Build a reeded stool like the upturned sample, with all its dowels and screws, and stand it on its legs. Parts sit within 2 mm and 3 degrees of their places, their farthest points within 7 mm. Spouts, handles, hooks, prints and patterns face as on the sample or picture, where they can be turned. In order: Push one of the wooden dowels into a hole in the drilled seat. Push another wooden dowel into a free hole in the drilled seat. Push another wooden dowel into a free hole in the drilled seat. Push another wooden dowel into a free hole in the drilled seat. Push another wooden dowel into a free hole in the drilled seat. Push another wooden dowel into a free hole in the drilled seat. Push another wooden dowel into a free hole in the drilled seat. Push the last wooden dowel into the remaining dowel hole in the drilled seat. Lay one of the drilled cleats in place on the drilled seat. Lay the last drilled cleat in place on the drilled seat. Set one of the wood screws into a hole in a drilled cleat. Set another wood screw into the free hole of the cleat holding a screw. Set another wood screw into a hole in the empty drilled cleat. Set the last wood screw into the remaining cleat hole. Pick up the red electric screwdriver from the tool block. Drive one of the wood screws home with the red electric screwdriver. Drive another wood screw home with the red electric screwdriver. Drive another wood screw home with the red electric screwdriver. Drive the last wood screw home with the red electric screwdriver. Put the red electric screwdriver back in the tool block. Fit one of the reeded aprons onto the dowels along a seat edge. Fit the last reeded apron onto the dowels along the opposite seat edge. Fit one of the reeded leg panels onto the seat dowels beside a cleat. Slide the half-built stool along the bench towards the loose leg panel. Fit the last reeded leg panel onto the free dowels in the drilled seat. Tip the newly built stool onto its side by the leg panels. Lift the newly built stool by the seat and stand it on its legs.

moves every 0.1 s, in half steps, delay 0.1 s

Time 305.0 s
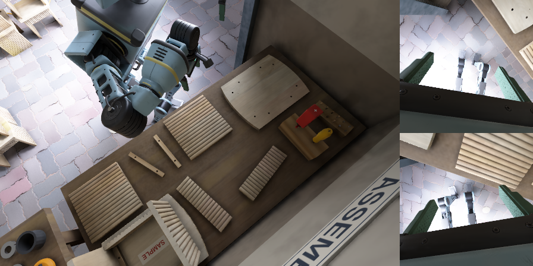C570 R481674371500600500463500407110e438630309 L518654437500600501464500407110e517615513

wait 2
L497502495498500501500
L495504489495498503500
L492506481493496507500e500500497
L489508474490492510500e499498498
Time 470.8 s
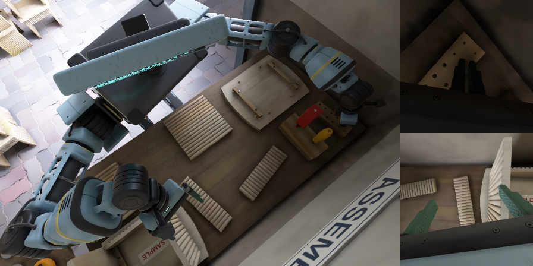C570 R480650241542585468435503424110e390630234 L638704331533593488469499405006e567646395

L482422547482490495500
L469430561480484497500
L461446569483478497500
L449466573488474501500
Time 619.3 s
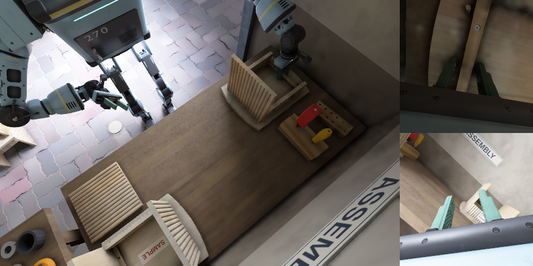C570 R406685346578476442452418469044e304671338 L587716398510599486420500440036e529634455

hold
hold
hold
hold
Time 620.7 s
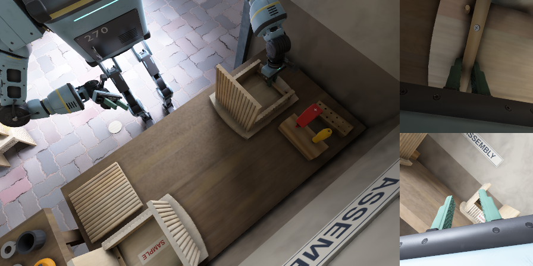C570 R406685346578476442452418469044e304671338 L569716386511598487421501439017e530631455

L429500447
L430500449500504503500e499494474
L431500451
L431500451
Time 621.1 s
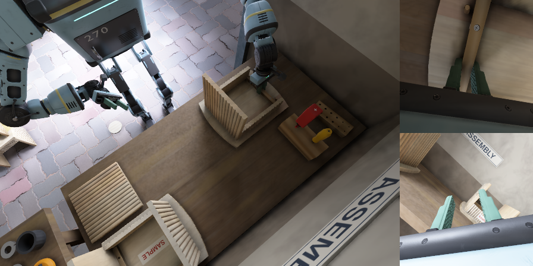C570 R406685346578476442452418469044e304671338 L556716376511598487420501439017e530630451

L431500451
L430500449
L430500449
L429500452e492498461
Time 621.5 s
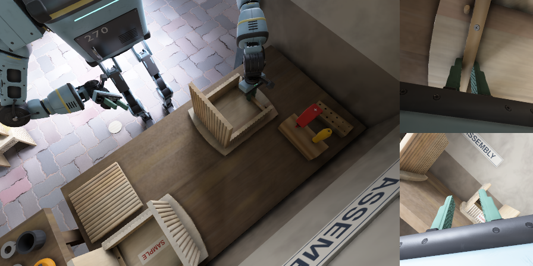C570 R406685346578476442452418469044e304671338 L543716367511598487420501439017e528631444

L429500452e491498455
L429500452e489502456
L431500451e486506456
L437500456e487504458
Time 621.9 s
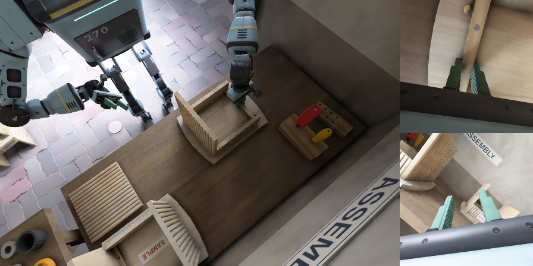C570 R406685346578476442452418469044e304671338 L530716358512598487420501439017e526631435

L444500461
L454500469500502503500
L463500475
L476500483
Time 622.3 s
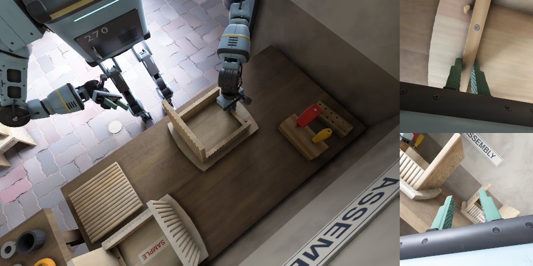C570 R406685346578476442452418469044e304671338 L521716352512598487420501439017e524632429

hold
hold
R506498484507504500540 L492500496500502503517
R511496468517506500540 L492496496
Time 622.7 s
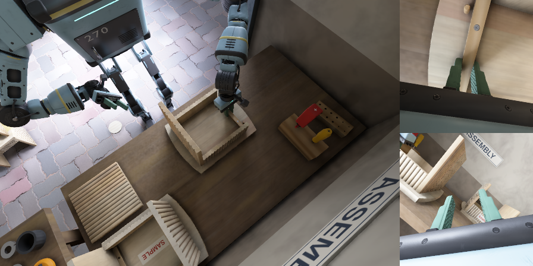C570 R406685346578477442452418469044e304671338 L520716351511598487420501439017e524632429

R520494452524510500540 L490476497
R525494441530512501536e517490483 L490450497
R527492437536512502500e521486478 L494412495
R527496434537512501500e521488478 L498406501500504500504
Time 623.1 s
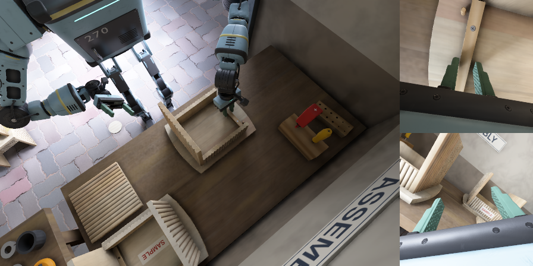C570 R410684334573489432449426457099e307669334 L519709350510598486420500440034e525627430

R528498436536514502500e522490479 L502408503500512497500
R528498436536514502500e526488477 L502418506500520493500
R528502436536514502500 L501438509498526490500
R527504437537512504500 L500458510498532490500
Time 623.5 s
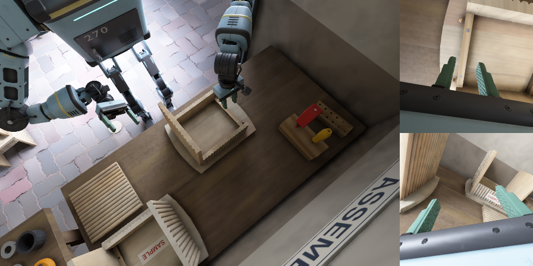C570 R417683320566509425444439444100e312667330 L519690351512598484414503449038e527619435

R528504439537512501500 L501464509496534488500
R528506439537514501500e532482475 L502466510496534488500
R528510439537514504500e533480474 L502466510496534488500
R528510439536512502500e533480477 L501464509498534487500
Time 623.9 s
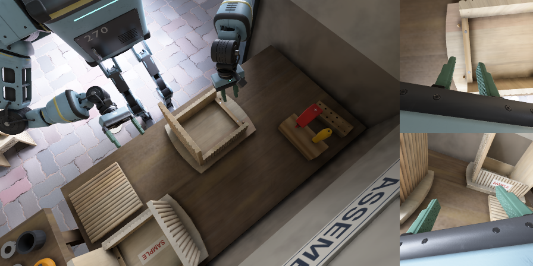C570 R423684306558530424438455435100e319663325 L519682353516596478404509472038e529616441

R526512440536512502500 L500466510498534487500
R527512442536512502500 L500466510496536488500e504484527
R529514443536514502500 L502466510496534488500e503482529
R529516443538514502500 L502466510496534488500e502484528
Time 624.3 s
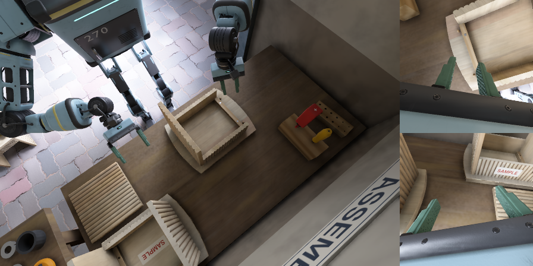C570 R428687293550550430432473432100e326660320 L519674356518594471402518498038e530613447

R527516444536512502500 L500466510496534488500
R525518446536512502500 L500468510499534488500
R524518451533510501500 L500464510498534487500
R522516455527510500500 L500464510496534488500
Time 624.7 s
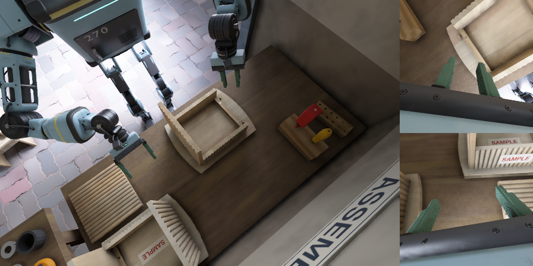C570 R434690280544568441426491434100e335657318 L520667358518592465406527523038e530610453

R517512466521508502500 L501466512496534488500
R513508476516506501500 L501466512496534488500
R506504488 L500464510496534488500
R500502497503500500500 L497464510496534488500
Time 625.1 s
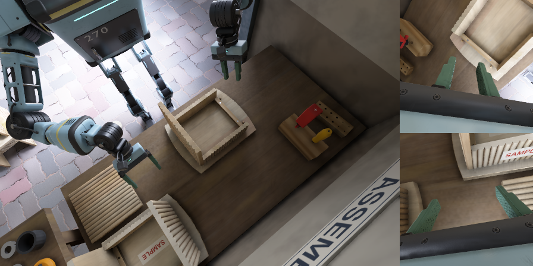C570 R438693273540576449422500437100e341656317 L520659360516589457418536545038e530609459

L498464511496534488500
L500466510498534487500
L500466510498534487500
L498466511496534488500e498490526
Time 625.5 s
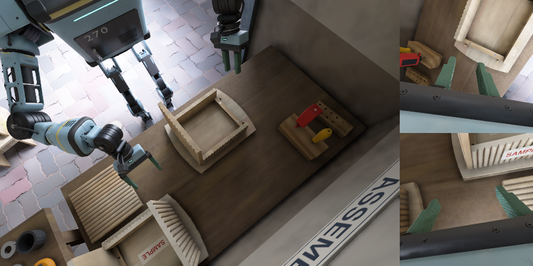C570 R438693274540577450422500437100e341656317 L519652362512587452436544563038e530609465

L499466513496534488500
R500500500 L498466511496534488500
L498466511496534488500
L500466510496534488500
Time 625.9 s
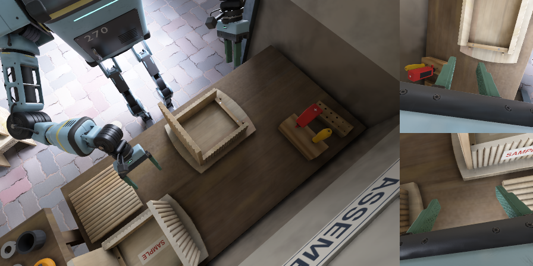C570 R438693273540577450422500437100e341656317 L519644365506584447459551576038e529608470

L500466510498534487500
L498466511499534488500
L496466512498534490500
L498468514496532488500
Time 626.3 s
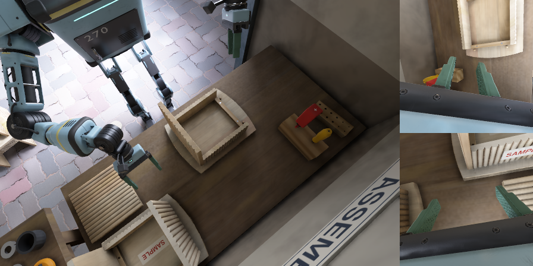C570 R438693273540577450422500437100e341656317 L519637367499583445484555582038e529608473

L498470511496530488500
L499474508499526491500
L499480506498520494500
L499486506498516494500
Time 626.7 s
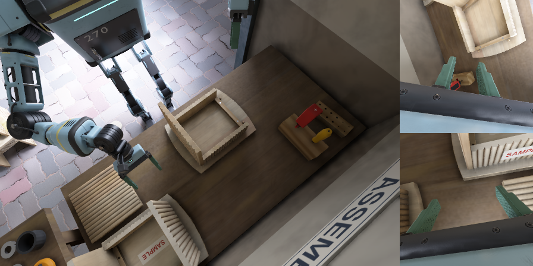C570 R438693273540577450422500437100e341656317 L518630369493582443506557582038e528607475

hold
hold
L500500500
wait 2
B500497500
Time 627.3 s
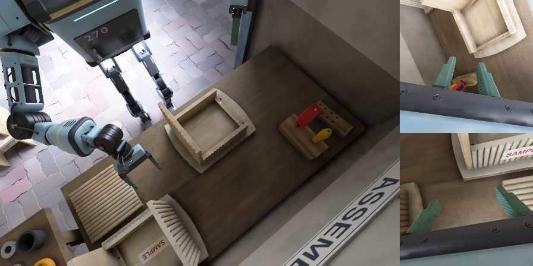C570 R438693273540577450422500437100e341656317 L518629370492582443511557581038e528607475

B500492499
B499486499
B499480498
B498475498
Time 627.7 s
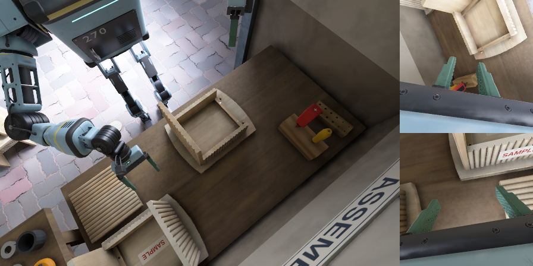C570 R434693271540577450422500437100e336656314 L515629368492582443511557581038e524607472

B498472497
B498469497
B498466497
B498465497
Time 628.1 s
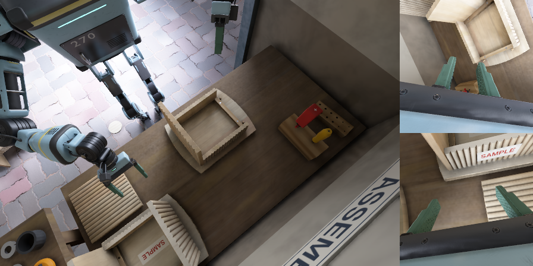C570 R421693265540577450422500438100e323656308 L503629361491582443512557581038e512607464

B498464496
B497465496
B497467497
B498469497
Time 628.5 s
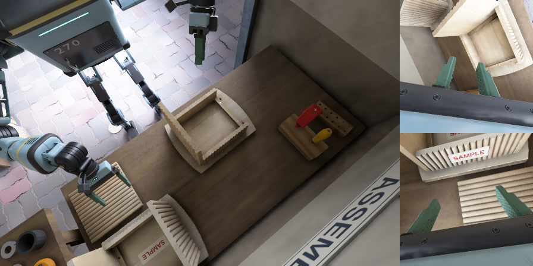C570 R405693257539577449421500439100e308656302 L488629352491582444513557581038e499607456

B499472497
L502500499 B499477498
B499482499
B499487499
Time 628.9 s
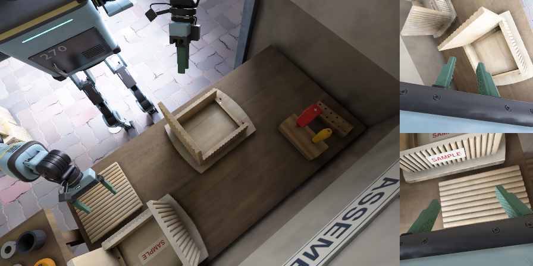C570 R394693251539577449421500439100e298656297 L477629345491582444514557581038e490607450

B499492499
hold
hold
hold
